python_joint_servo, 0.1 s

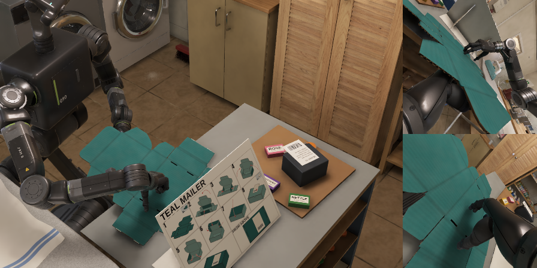R joints 61 34 -51 79 93 -84 -64, 504 -147 909, 4 0 -100, -14 99 0, 91, tips 15 -6 124, 24 99 126, 6 100 125, -10 41 66, -21 39 60. L joints -11 26 -38 128 36 -18 74, 283 -53 922, 0 -100 0, -99 0 16, 50, tips 15 -14 124, 24 -80 125, 7 -80 125, -10 -40 66, -21 -39 59. Torso joints 303. Base. Camera 1258 -1154 2279, -37 66 -66, 88 48 -1
right.servo_j([1.060, 0.597, -0.897, 1.380, 1.617, -1.469, -1.116])
right.gripper.move(0.091)
right.move_thumb(0.015, -0.006, 0.124)
right.move_index(0.024, 0.099, 0.126)
right.move_middle(0.006, 0.100, 0.125)
right.move_ring(-0.010, 0.041, 0.066)
right.move_little(-0.021, 0.039, 0.060)
left.servo_j([-0.195, 0.455, -0.666, 2.235, 0.621, -0.318, 1.289])
left.gripper.move(0.050)
left.move_thumb(0.015, -0.014, 0.124)
left.move_index(0.024, -0.080, 0.125)
left.move_middle(0.007, -0.080, 0.125)
left.move_ring(-0.010, -0.040, 0.066)
left.move_little(-0.021, -0.039, 0.059)
torso.move(0.303)
base.move(0.000, 0.000, 0.000)

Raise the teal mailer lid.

right.servo_j([0.963, 0.671, -0.886, 1.512, 1.616, -1.420, -1.132])
right.gripper.move(0.090)
right.move_index(0.023, 0.099, 0.126)
right.move_little(-0.021, 0.039, 0.059)
left.servo_j([-0.196, 0.454, -0.665, 2.236, 0.620, -0.319, 1.289])
left.move_index(0.024, -0.080, 0.126)
